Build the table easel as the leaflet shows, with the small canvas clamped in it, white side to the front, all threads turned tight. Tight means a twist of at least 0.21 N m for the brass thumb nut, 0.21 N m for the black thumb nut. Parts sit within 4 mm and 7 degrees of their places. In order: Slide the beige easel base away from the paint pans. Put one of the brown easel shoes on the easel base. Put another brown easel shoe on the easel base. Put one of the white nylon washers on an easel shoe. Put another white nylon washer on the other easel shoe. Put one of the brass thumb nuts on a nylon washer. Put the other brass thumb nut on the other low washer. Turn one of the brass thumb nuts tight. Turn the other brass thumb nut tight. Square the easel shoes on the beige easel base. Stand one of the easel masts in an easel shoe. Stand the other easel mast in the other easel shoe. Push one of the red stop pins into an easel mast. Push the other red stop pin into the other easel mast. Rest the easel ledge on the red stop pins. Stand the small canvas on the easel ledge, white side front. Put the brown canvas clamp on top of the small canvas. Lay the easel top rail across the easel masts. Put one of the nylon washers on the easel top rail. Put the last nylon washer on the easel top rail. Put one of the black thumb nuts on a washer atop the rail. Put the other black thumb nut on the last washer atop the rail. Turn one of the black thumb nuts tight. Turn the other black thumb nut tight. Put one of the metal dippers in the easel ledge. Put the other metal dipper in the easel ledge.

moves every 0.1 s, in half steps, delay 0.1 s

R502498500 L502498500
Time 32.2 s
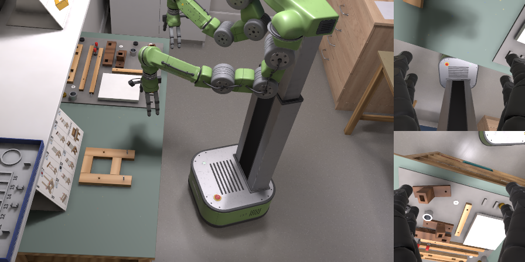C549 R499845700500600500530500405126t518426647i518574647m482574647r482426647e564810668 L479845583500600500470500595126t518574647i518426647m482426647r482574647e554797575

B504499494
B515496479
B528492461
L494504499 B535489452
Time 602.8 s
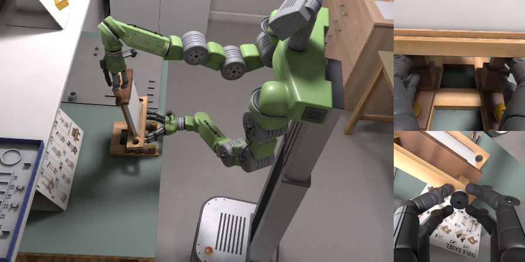C549 R449793550502600500564498423017t518483647i518517647m482517647r482483647e521752563 L475872568402521499499500600123t519570647i518430646m482430647r482570647e567828504

R504500499498386502500e498502500 Li500500501
R504500499498386502500e498498500
R504498499498388500500e496498501 Lt499501500
R504498499498388500500e496500501
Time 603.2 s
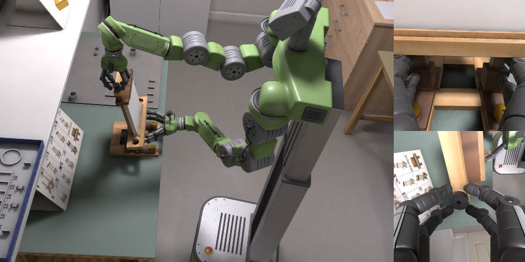C549 R449793550502600499600498495017t518483647i518517647m482517647r482483647e521752563 L475872568402521499499500600124t519570647i518430647m482430647r482570647e567829504

R504498499498386500500e496502501
R504500499498386502500e496504501
R502498500498388502500e496504501
R502498500498388500500e496498501 Lt500499500
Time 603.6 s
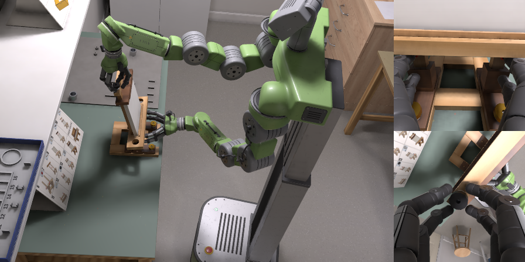C549 R449793550502600500571499570017t518483647i518517647m482517647r482483647e521752563 L475872568402521499499500600125t518571646i518430647m482430647r482570647e567829504

R502498500498388500500t500503500i500497500m500497500r500504500e498494502
R504500499496386501500t500505500i500495500m500495500r500506500e500498502 Lt501499500
R504500499498394500500t500505500i500495500m500495500
R504498499498432500500t500505500i500495500m500495500r500506500 Li500501500
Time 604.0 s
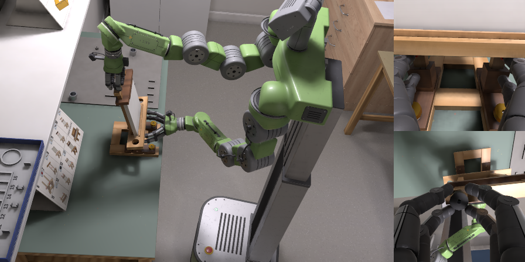C549 R449793550502600499498501600013t518486647i518515647m482515647r482485647e521751563 L475872568402521499499500600124t518570646i518430647m482430647r482570647e567828505

Rt500505500i500495500m500495500r500506500
R504498499500496500500t500505500i500495500m500495500r500506500
Rt500505500i500494500m500494500r500506500
Ri500498499m500496499r500503499
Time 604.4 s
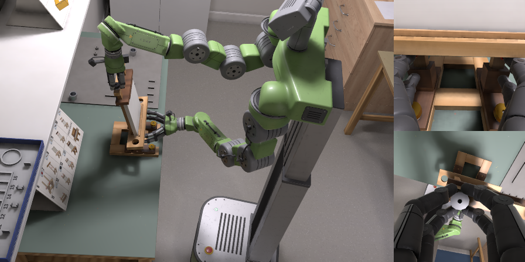C549 R449792550502600499468501595003t518491647i518510647m482510647r482491647e521750563 L475872568402521499499500600124t519570646i518430646m482430647r482570647e567828505

Rt500504498i500494497m500494497r500507496
R504500501500508500500t500507496i500489494m500490494r500512493 Lt500499501
R502500502500546500500t500508495i500486493m500487493r500515492
R502498500502586502500
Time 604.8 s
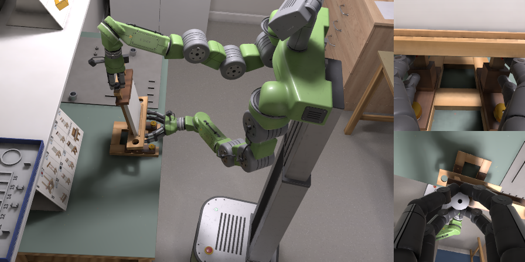C549 R449793550502600500470501595000t519494646i518508646m482507646r482494647e521750563 L475872568402521499499500600124t519570646i518430646m482430647r482570647e567828505

R504498499502608502500t500507497i500488495m500488495r500513494
R504496497502612500500
R502496500502612500500e492508499 Lt499500500
R502496500502612500500
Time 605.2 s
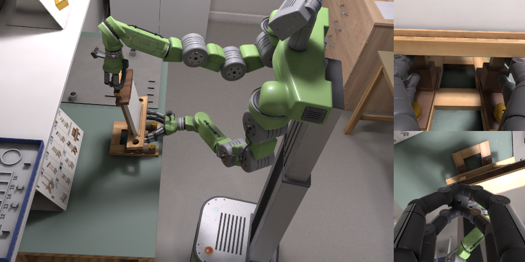C549 R449793550502600499539500592000t519496645i518504645m482505645r482497645e520755563 L475872568402521499499500600124t519570647i518430646m482430647r482570647e567828504

R504496499502612500500r500512495e498500500
R504496499502612500500e498496500 Li500500501
R504496499502612500500e498496500
R504498499502612500500e496498501
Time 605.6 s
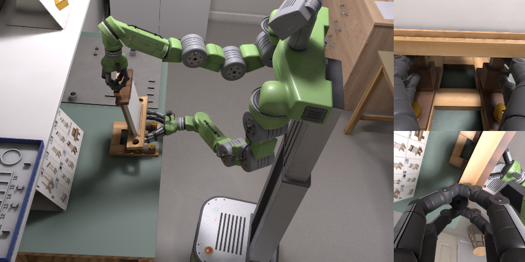C549 R449793550502600499594499535000t520495646i518503645m482505645r482498646e520755563 L475872568402521499499500600124t518570647i518430646m482430647r482570647e567828505

R504498497502612500500t499508497i500491496m500488495e496498501 Lt500499500
R504498497502612500500e496498501 Li500501500
R502498500502612500500t499509496e496500501
R502498500502612500500e496500503 Lt501500500
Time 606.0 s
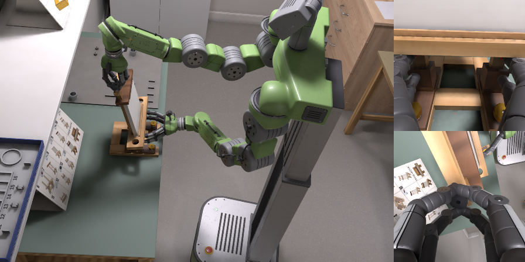C549 R449793550502600500590498456000t520494647i518501644m482505646r482499646e520755563 L475872568402521499499500600124t518570647i518430647m482430647r482570647e567828505

R502498500500612500500t499510495r500511494e496500503
R504498499500612500500e498502502
R504498499502614500500i500492497e498502502
R504498499502614500500e498502500 Li500501500
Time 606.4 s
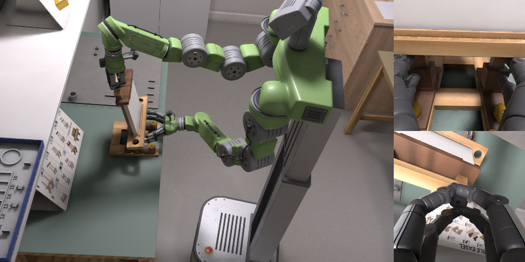C549 R449793550502600500530499405000t520493647i518501644m482505646r482499646e520754563 L475872568402521499499500600124t519570647i518430647m482430647r482570647e567828505

R502500500502612500500e498504502
R502500500502612502500e498506502
R502500500502614502500e498506502 Lt500500499
R504498499502612502500e500504502
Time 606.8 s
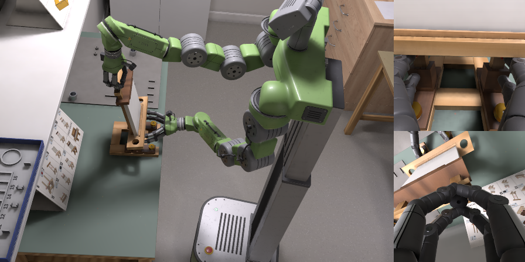C549 R449793550503600500451501413000t520493646i518502644m482505646r482499646e520754563 L475872568402521499499500600124t519570647i518430647m482430647r482570647e567828505

R504498499502612500500i500491496e498504502
R502498500502612500500e498504500
R502498500502614502500e498502500 Lt500500501
R504498499502614502500
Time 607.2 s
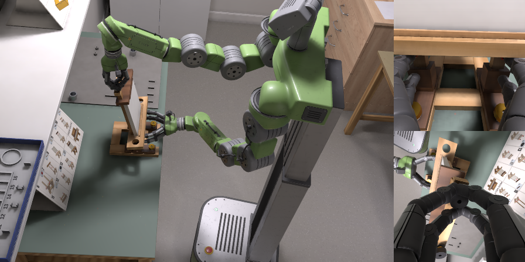C549 R449793550503600499403502476000t519494646i518502645m482506647r482500645e519755563 L475872568402521499499500600124t519570646i518430647m482430647r482570647e567828505

R504498499502612500500e498506500
R504498499502606500500r500509496
R504498499502572500500t499504497i500496497m500492495r500503498
R504498499500536500500t499495499i500506500m500502498r500492501
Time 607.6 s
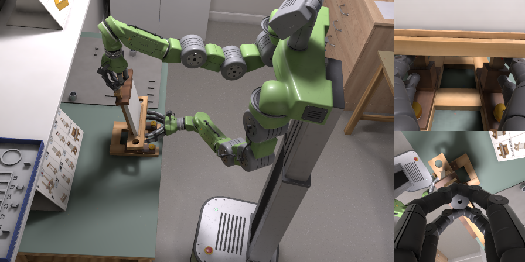C549 R449793550502600500415502553000t519495646i518502645m482507647r482501644e519756563 L475872568402521499499500600124t519570647i518430647m482430647r482570647e567828505

R502498500498512500500t499489501i500513502m500509500r500484503
Rt499488501i500515502m500511501r500482503 Lt499499500
Ri500514501m500511501r500481503
Rt500497500m500505500
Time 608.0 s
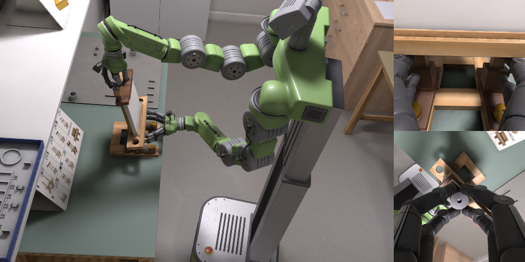C549 R449792550502600499425502566009t518486646i518512646m482513646r482490646e519756563 L475872568402521499499500600124t519570647i518430647m482430647r482570647e567828505

Ri500502500m500501500r500497500
Ri500499500r500502500
R504500499
R506500497502494502500i500498500
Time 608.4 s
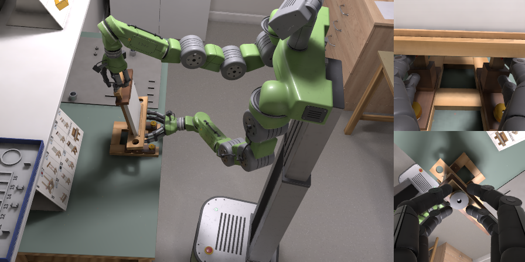C549 R449793550502600499425502566019t518483646i518518646m482517646r482482646e519756563 L475872568402521499499500600124t518570647i518430647m482430647r482570647e567828505

R504500497502456502500
R504498499500412500500 Lt501500500
R504498499498390500500
R504498499496388501500
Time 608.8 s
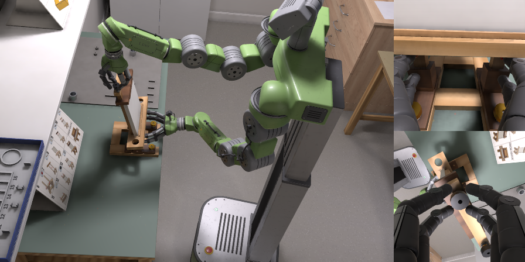C549 R449793550502600500404502530018t518483646i518517646m482517646r482483646e520755563 L475872568402521499499500600124t518570647i518430647m482430647r482570647e567828505

R504500501498388500500
R502498502498386500500e498494500
R502498500498388500500e496504499
R504498499498388500500
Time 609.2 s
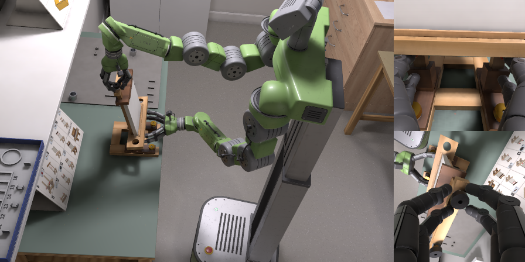C549 R449793550502600500413501451017t518483646i518516646m482517646r482483646e521752563 L475872568402521499499500600124t519570647i518430647m482430647r482570647e567828505

R504498499498386500500e498494500
R504498499498386500500e496500499
R504500499498388500500e494504499
R502498500498388500500e496502499
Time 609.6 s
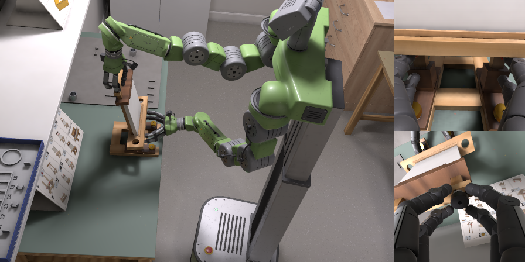C549 R449793550502600500477500403017t518483646i518516646m482517646r482483646e521752563 L475872568402521499499500600124t519570647i518430647m482430647r482570647e567828505

R502500500498388500500e496498499 Lt499500501
R504498499498386500500e498498500
R504500499498386500500e498500500
R504500499498388500500e498502498
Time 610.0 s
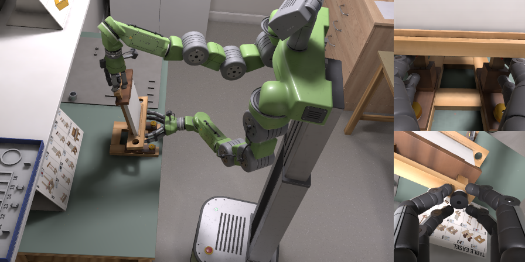C549 R449793550502600500556498417017t518483646i518516646m482517646r482483646e521752563 L475872568402521499499500600124t518570647i518430647m482430647r482570647e567828505

R504498499498388500500e498502498 Lt500500499
R502498500498388502500e498502500
R502498500498386502500e498502500
R504500499498386500500e498500500
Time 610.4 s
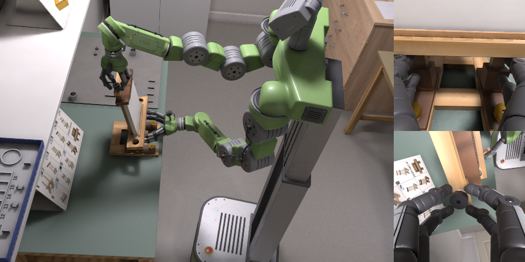C549 R449793550502600500599498484017t518483646i518516646m482517646r482483646e521752563 L475872568402521499499500600124t518570646i518430647m482430647r482570647e567828504

R504498499498386500500e498498500
R504498499498386500500e498500500
R504500499498386500500e498502500
R504500499498388500500e498504500 Lt501499500
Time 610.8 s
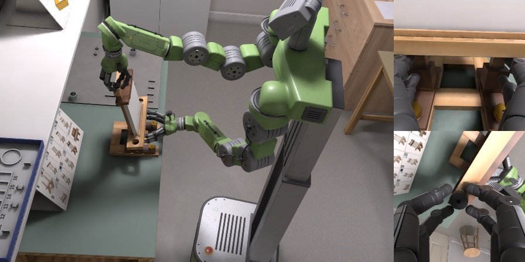C549 R449793550502600500578499562017t518483646i518516646m482517646r482483646e521752563 L475872568402521499499500600124t518570646i518430647m482430647r482570647e567828505

R502498500498388500500e498500500
R502498500498386500500t500502500i500498500m500498500r500502500e498496500
R504498499498386500500t500504500i500496500m500496500r500505500e500496500
R504500499498394500500t500504500i500496500m500496500
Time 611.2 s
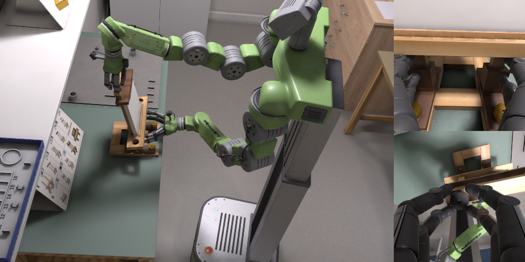C549 R449793550502600500508500600016t518484646i518516646m482516646r482484646e521752563 L475872568402521499499500600123t519570646i518430647m482430647r482570647e567828505

R504498499498432500500t500504500i500495500m500495500r500505500 Lt500500501
Rt500504500i500495500m500495500r500505500
Rt500504500i500495500r500505500
Rt500504500i500495500m500495500r500505500 Lt499500500
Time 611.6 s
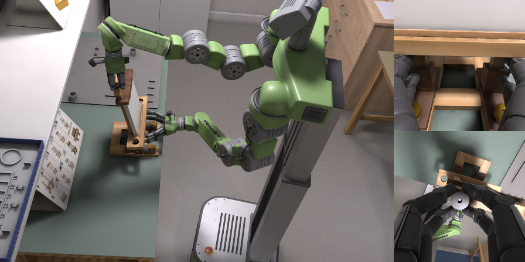C549 R449793550502600500468501595006t518489646i518511647m482511647r482490647e521750563 L475872568402521499499500600124t519570647i518430647m482430647r482570647e567828505

R502500500500508500500t500499500i500499500m500495500r500505500
R502500500502544500500m500495500r500501500
R504500499502586500500t500503499i500496498m500497498r500503498
R504500499502608502500t500507497i500491496m500493496r500507496
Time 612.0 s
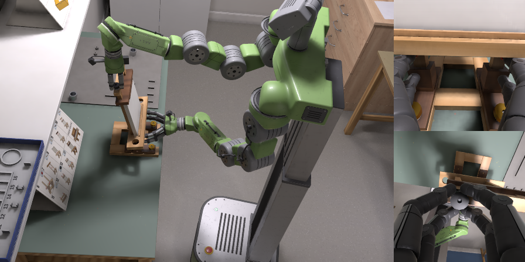C549 R449793550502600500489500599005t518488647i518509647m482508647r482493647e521751563 L475872568402521499499500600124t518570647i518430647m482430647r482570647e567828505

R504500499502612502500t500510496i500487494m500489494r500512494
R504498499502612500500t500509496i500487494m500488494r500512494e494514499
R504496499502612500500i500489495e496502501
R502496500502612500500e498498500
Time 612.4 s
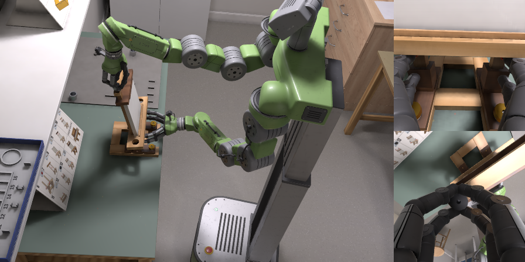C549 R449793550502600500565499576000t519492646i518505645m482507646r482495645e520756563 L475872568402521499499500600124t518570647i518430647m482430647r482570647e567828505

R502498500502612500500e498498500
R504498499502614500500e498498500
R504498499502612500500e498498500
R504498499502612500500t500498501i500501502m500502501r500500501e498500500
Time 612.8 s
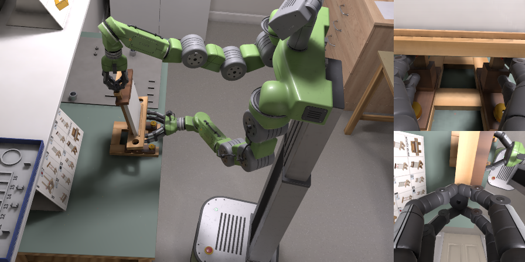C549 R449793550502600500600498505000t519492645i518504645m482507646r482495645e520755563 L475872568402521499499500600124t518570647i518430647m482430647r482570647e567828505

R502498500502612500500t500499500i500501501m500499500e498500500 Lt501500500
R502498500502614500500t500503499i500496499m500494498r500506498e498500500
R504500499502612500500t500508496i500491495m500488494r500511494e498500500
R504500499502612500500i500490495m500487494r500512494e500502500
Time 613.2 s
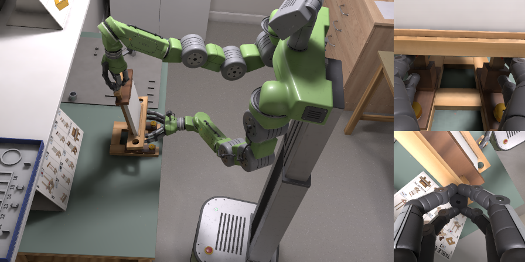C549 R449793550502600500572499431000t519491646i518504645m482508646r482494647e520755563 L475872568402521499499500600124t519570647i518430647m482430647r482570647e567828505

R504498499502612500500t500509496e498502500
R502498500502612502500e498500500
R502498500502612502500
R504498499502614502500e498504500 Lt499499500
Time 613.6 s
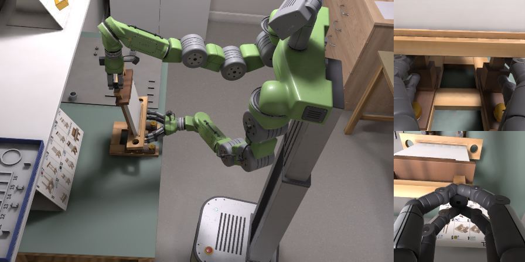C549 R449793550502600500500500400000t519492645i518504645m482507646r482495646e520755563 L475872568402521499499500600124t519570647i518430647m482430647r482570647e567828505

R504498501502614500500e498500502
R504498499502612500500e498500502
R502498500502612502500e498502502
R502498500502612502500e500502500
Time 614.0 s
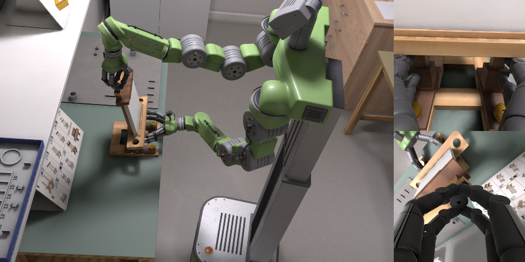C549 R449793550502600500427502432000t519492645i518504645m482507646r482495646e520755563 L475872568402521499499500600123t518570647i518430647m482430647r482570647e567828505

R504498499502612502500e500498502
R504498499502612500500e498500500
R504498499502614500500e496504501
R504498499502612500500i500490495e496506503 Li500500501
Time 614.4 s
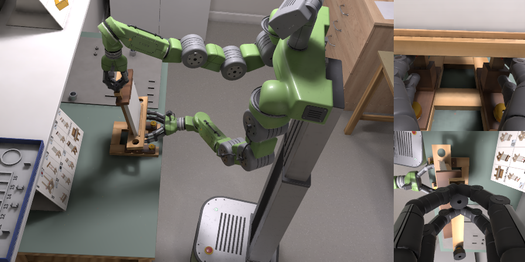C549 R449793550502600500400502507000t519492645i518504645m482507646r482496646e520755563 L475872568402521499499500600123t518570647i518430647m482430647r482570647e567827505

R504498499500606502500t499505498i500495497m500491496r500506496
R502500500500574502500t499500500i500501500m500498499r500499499
R504500499500536500500t500496501i500506501m500504501r500494501 Lt500500499
R504498499500512500500t500495501i500507501m500505501r500493502 Li500501500
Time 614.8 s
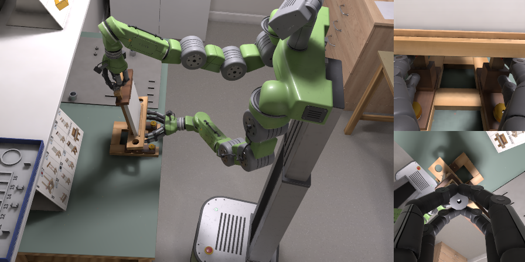C549 R449793550502600500423501564000t518492646i518505645m482507646r482494645e519757563 L475872568402521499499500600124t518570647i518430647m482430647r482570647e567828505

Rt500495501i500507501m500505501 Lt501501500
Rt500495500m500505500r500494501
Rt500495500i500507500m500505500r500493500 Lt500500501
R504500499t500497500i500506500m500504500r500493500
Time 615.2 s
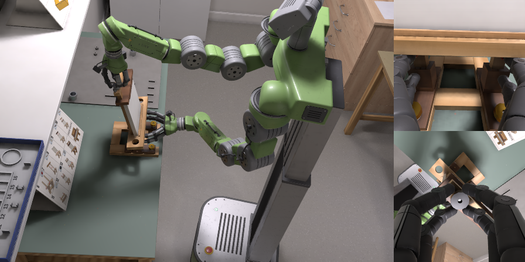C549 R449793550502600500425501566011t519486647i518512646m482513647r482488647e519757563 L475872568402521499499500600124t519570646i518430647m482430647r482570647e567828505

Ri500504500m500503500r500496500
Rr500499500
R502500500500492498500 Li500501500
R502500500498454498500
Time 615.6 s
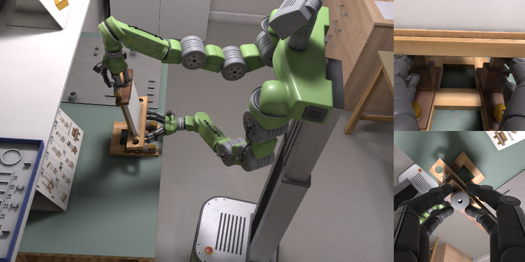C549 R449793550502600500425501566017t519483647i518517646m482516647r482483647e519757563 L475872568402521499499500600124t518570647i518430647m482430647r482570647e567828505

R504500499498414500500 Li500501499
R504500499498392502500
R504498499498388500500
R504496499498388500500
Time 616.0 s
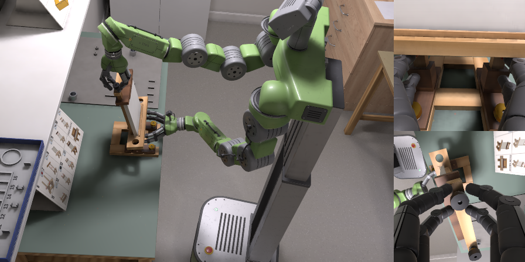C549 R449793550502600500401502510017t519483647i518517646m482516647r482483646e520755563 L475872568402521499499500600123t518570647i518431646m482430647r482570647e567828505

R504498499496388501500e500494502 Li500499501
R504500499496388501500e498504500
R502500500498388500500e496502501
R502498500498386500500e498500500
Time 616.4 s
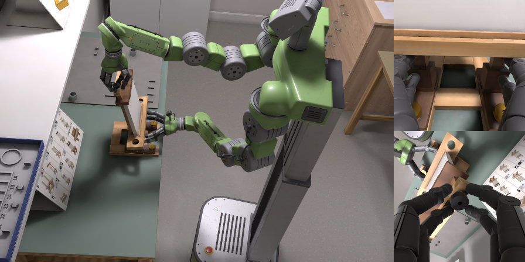C549 R449793550502600499425501434017t519483647i518517646m482516647r482483646e521753563 L475872568402521499499500600124t518570647i518430647m482430647r482570647e567828505

R504498499498386500500e498502500
R504498499498388500500e498502500
R504500499498388500500
R504500499498386500500e498496500
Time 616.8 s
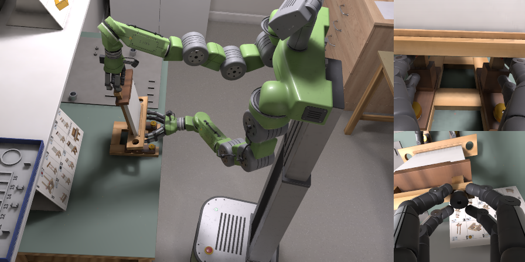C549 R449793550502600500497500400017t519483647i518517646m482516647r482483646e521753563 L475872568402521499499500600124t518570647i518430647m482430647r482570647e567828505

R502498500498386500500e496502501
R502498500496388501500e496504501 Li500500499
R502498500496388501500e498502500
R504498499498388502500e498500500
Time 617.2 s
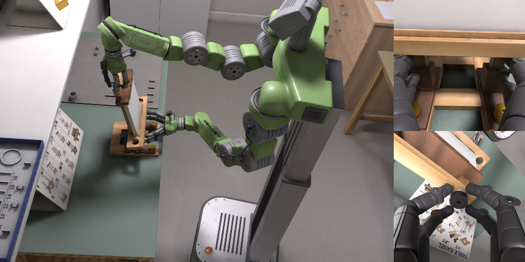C549 R449793550502600499571498430017t519483647i518517646m482516647r482483646e520752563 L475872568402521499499500600124t518570647i518430647m482430647r482570647e567828505

R504498499498386502500e500500500 Lt501500500
R504500499498386500500e498500500
R504500499498388500500e496502501
R504498499498388500500e498502500
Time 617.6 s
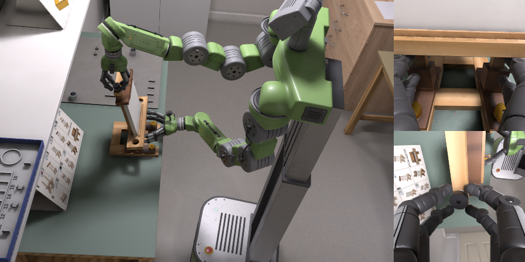C549 R449793550502600500600498505017t519483647i518517646m482516647r482483646e521752563 L475872568402521499499500600124t519570647i518430646m482430647r482570647e567828504

R504498499498388500500e498502500
R502498500496386501500e496502501 Li500500501
R502498500496386501500
R504498499498386502500e500496500 Lt499500500
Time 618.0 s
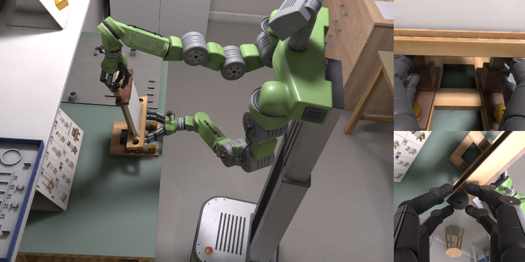C549 R449793550503600499564499577017t519483647i518517646m482516647r482483646e520752563 L475872568402521499499500600124t519570647i518430646m482430647r482570647e567828504

R504498499498388502500t500503500i500498500m500497500r500503500e500502500
R504500499498388500500t500505500i500496500m500495500r500505500e496502501 Lt499500499
R502498500498394500500t500505500
R504500499498432500500t500505500i500495500m500495500r500505500
